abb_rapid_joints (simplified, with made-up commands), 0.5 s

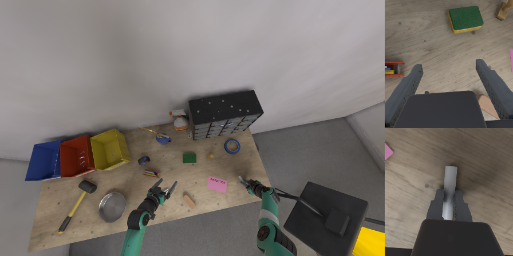R joints 40 13 37 19 -47 -87, 249 -336 917, 21 13 -97, 56 -83 1, 14. L joints 0 -30 107 21 -45 -13, 225 137 1053, 53 -26 -81, -11 -97 23, 80. Torso joints 621. Base. Camera 256 3 1832, 36 2 -93, 6 -100 0
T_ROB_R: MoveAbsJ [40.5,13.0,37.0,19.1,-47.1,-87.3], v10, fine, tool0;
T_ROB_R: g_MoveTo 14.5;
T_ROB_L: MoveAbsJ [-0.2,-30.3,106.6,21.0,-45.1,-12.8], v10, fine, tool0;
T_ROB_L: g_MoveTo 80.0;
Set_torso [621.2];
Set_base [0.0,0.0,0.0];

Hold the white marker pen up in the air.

T_ROB_R: MoveAbsJ [36.3,-4.4,72.1,20.7,-52.2,-77.6], v300, fine, tool0;
T_ROB_R: g_MoveTo 0.0;
